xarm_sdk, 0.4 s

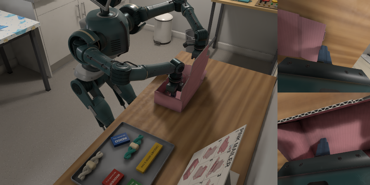R 489 -64 815, 0 -1 -100, 0 100 -1, 0. L 485 279 841, 0 7 -100, 0 100 7, 0. Base. Camera 872 -1025 1682, -41 66 -63, 85 53 0
right.set_servo_cartesian([489.1, -63.9, 814.9, -179.6, 0.2, -180.0])
right.set_gripper_position(0)
left.set_servo_cartesian([485.4, 278.5, 841.0, 175.9, 0.1, -180.0])
left.set_gripper_position(0)
base.move(0.0, 0.0, 0.0)

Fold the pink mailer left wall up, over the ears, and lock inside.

right.set_servo_cartesian([489.0, -64.4, 806.1, -179.6, 0.0, -180.0])
right.set_gripper_position(1)
left.set_servo_cartesian([486.7, 285.5, 816.1, 176.0, 0.0, -179.9])
